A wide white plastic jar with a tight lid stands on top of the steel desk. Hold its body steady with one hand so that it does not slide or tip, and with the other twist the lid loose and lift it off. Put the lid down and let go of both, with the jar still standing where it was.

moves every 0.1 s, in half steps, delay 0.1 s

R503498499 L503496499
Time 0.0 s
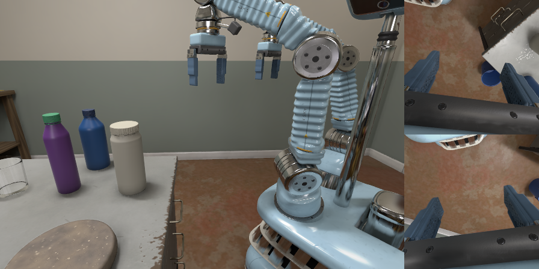C520 R562516461500600500421500439094e631497458 L499516405500600500421500439094e563496376

R497500494501496503500 L500498496501498503500
R485504485502490508500 L499498490504496505500
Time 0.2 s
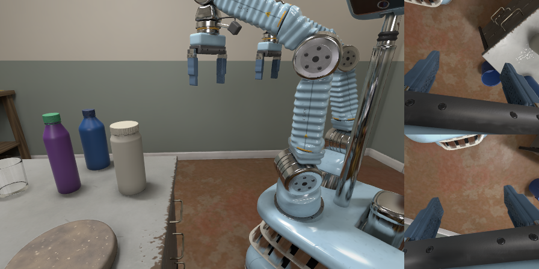C520 R561516461500600500421500439094e631497458 L499516405500600500421500439094e563496376

R466514467505482516500 L494498478508494511500
R444526448505476524500 L488498464512492516500
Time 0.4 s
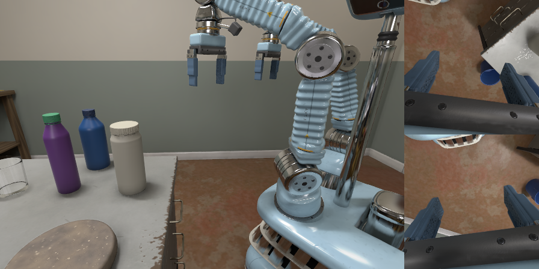C520 R560517459497600501423498436094e631497458 L499516404499600501422500438094e564496375

R429534431506470526500 L484500455514490517500
R423536425505470528500 L483502452514488517500
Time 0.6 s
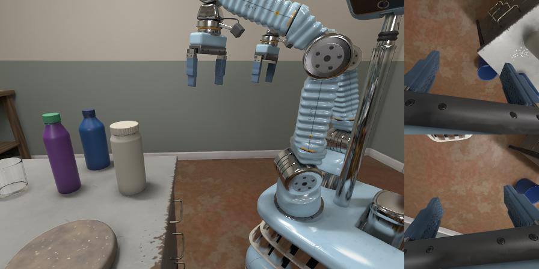C520 R552520452487599502431493428094e631497455 L497517399492599506424498435094e569496374

R421536424505468528500 L482502454513488518500
R423534425507468529500 L483500452514488519500
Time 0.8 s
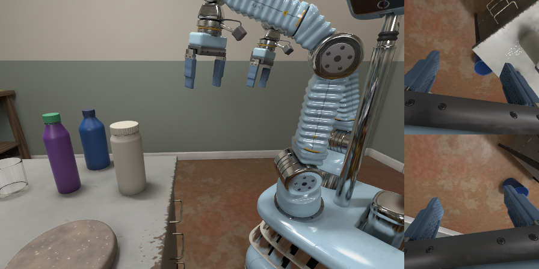C520 R546523447481598502437490423094e631497454 L495517396488599509426497433094e571496374

R423534425507468529500 L483500452514488519500
R421534424507470529500 L483500449514488517500
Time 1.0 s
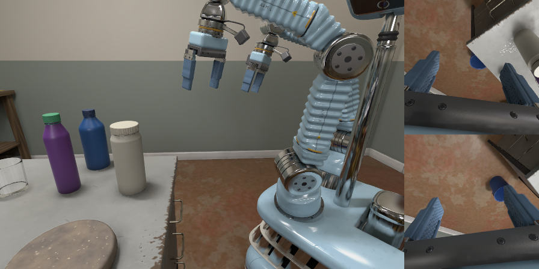C520 R539527440472596502447486417094e630497452 L494517391481597514429496430094e574496373

R421536424507468529500 L482500451513488518500
R419534423506468531500 L482500451513488518500
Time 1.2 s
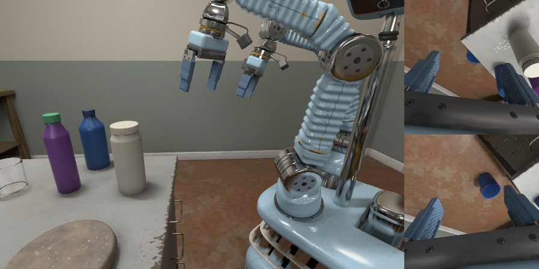C520 R529531431461592501459484410094e627498449 L491518385474595518433495426094e578497371

R422534422504468530500 L483498452513488518500
R422534422504468530500 L484498450514488517500
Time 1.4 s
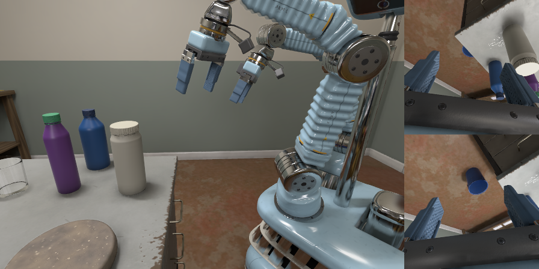C520 R522535424453588498470482406094e624499447 L489518381467592521436495423094e581498370

R423534421507468529500 L483498449514488517500e522504494
R424532423507468529500 L482500451513488518500e522504494
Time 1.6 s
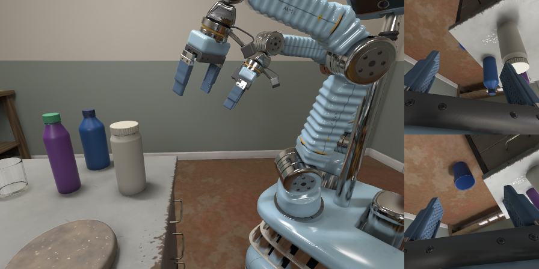C520 R516538418448585495479482404094e623500446 L488518377463590523438495421094e582498369

R423532421507468529500 L482498451514488519500e520506493
R424532423505468528500 L483498452514488519500
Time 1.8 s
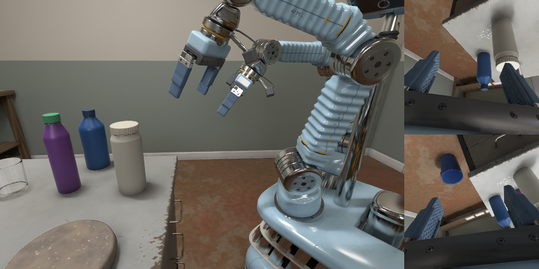C520 R507542409439579490494483402094e617502443 L486519371455586526443495418094e585499368

R425532421505468528500 L483498449513488518500
R425532421504468530500 L484498450513488518500
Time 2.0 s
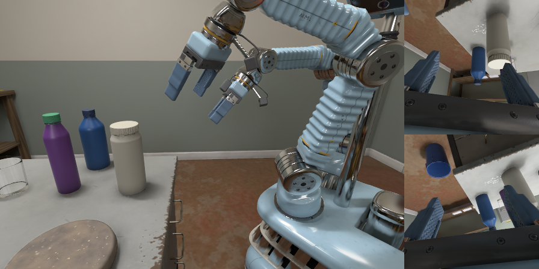C520 R500545402434574485505485401094e612505441 L484519366449581528446496416094e586499367

R425532421506468531500 L484500450514488517500
R425534421506468531500 L484498450514488517500
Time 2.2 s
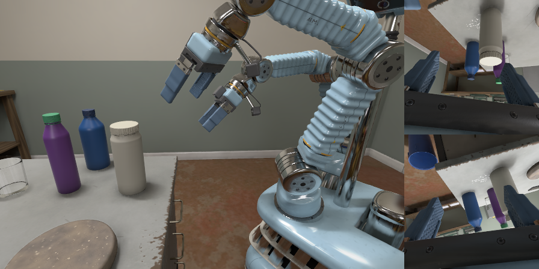C520 R494547396430569481514487402094e610506440 L482519363445578529449496414094e587500366

R425532421507468529500 L482498451514488517500
R425532421505468528500 L483498449513488518500
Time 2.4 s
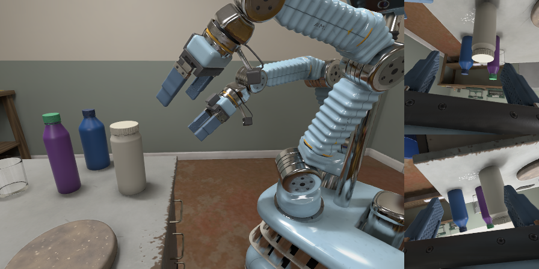C520 R485552387426562473528492404094e601512436 L480519357438573531453498412094e589501364

R437526433504472525500 L485498457512490516500
R456518452503478523500 L490496469508492514500
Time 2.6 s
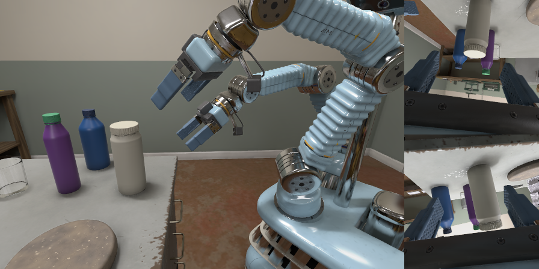C520 R479555380424556467537496407094e595517435 L478519352433568531457499410094e589502362

R476506473503486515500 L494496485507494508500
R490500490 L501496494
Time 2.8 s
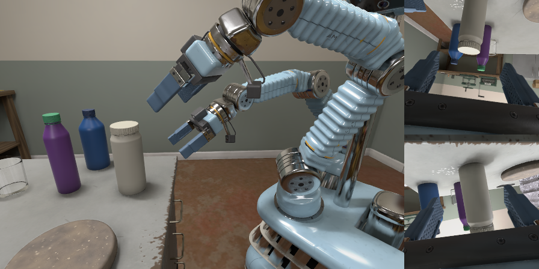C520 R476556377423552464542500409094e592520434 L477519351431565532458500409094e590502361

hold
hold
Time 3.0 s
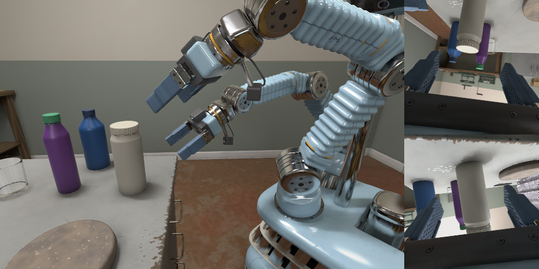C520 R475556376423552463543500410094e592520434 L477519350430564532459500409094e590502361

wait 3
R503496502 L502494501
L503494502
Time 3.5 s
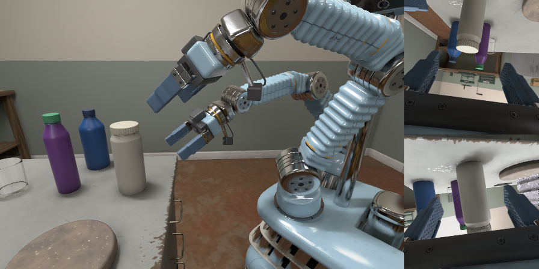C520 R475556376423552463543500410094e592520435 L478519350430564532459500409094e590502361

L503494502
hold
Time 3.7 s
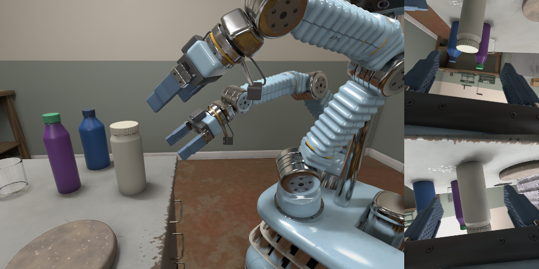C520 R475556377423552463543500410094e592520435 L478519350430564532459500409094e591502361

R503496499
hold
R498496499499500502500 L497498501500502500500
R488494498495500509500 L485506498499510502500
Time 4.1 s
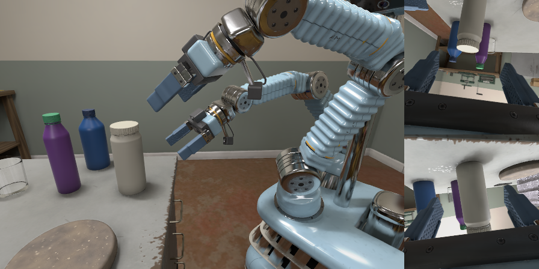C520 R476556376423552463543500410094e592520435 L478519350430564532459500409094e591502361

R473492492490500517500 L469514499499520502500
R452490483487500527500 L447524505500528500500
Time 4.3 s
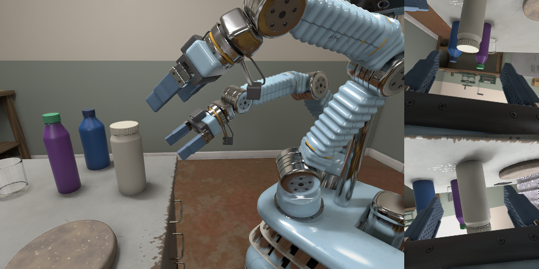C520 R474556376421549462543500410094e591521434 L476520350431564534456500410094e587503358

R437486474483500534500 L432530515500534500500
R430486470482500536500 L426534525500536500500
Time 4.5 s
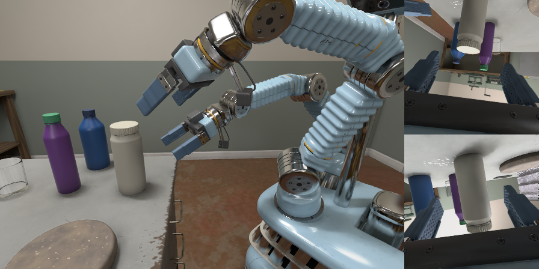C520 R469555374417540461543500410094e588525432 L471522351435564541447500415094e579503354

R431484468481500538500 L428534531499536502500e396502490
R433484468483500539500 L433532538500536500500
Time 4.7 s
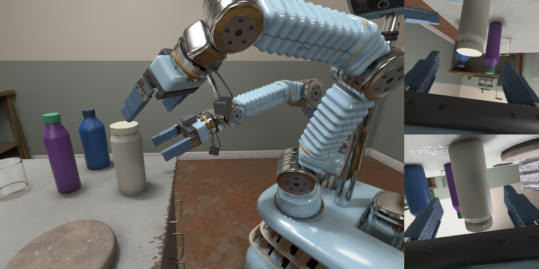C520 R464554372414531459543500410094e586528431 L465525352439564546440500420094e575503353

R439484470484500537500 L437532543500536500500
R448486474485500531500 L446532548500538500500
